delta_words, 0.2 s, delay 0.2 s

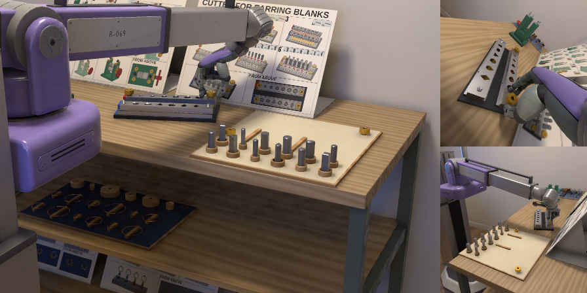R -17 572 1844, -3 100 1, -95 -4 32, 30, tips 15 25 122, 24 70 123, 6 70 123, -9 31 78, -19 32 70. Base. Camera 626, 0 37 93, 100 -1 0

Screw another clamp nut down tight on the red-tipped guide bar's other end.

R right 0 cw 3 close 24t500505500i500492499m500493500r500500499l500500500 B500500500
